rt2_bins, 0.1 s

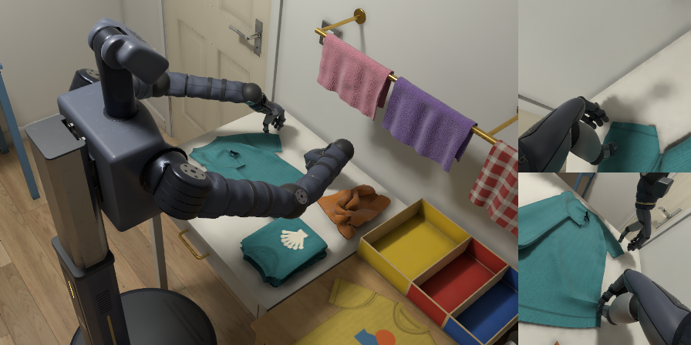R 655 -83 823, 6 0 -100, 10 99 1, 0, tips 14 38 125, 17 53 126, 7 45 63, -10 43 56, -22 42 51. L 688 168 841, 0 0 -100, -100 -7 0, 37, tips 15 -21 124, 21 -73 125, 4 -73 125, -13 -74 122, -28 -76 109. Base. Camera -366 -965 2095, 48 54 -69, 78 -62 6

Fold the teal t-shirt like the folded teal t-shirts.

0 128 128 128 128 128 128 255 128 128 128 128 128 128 128 128 128 128 128 128 128 128 128 126 126 124 128 128 126 156 128 128 128 128 128 128 128 128 128 128 128 128 128 128 128 128 128 128
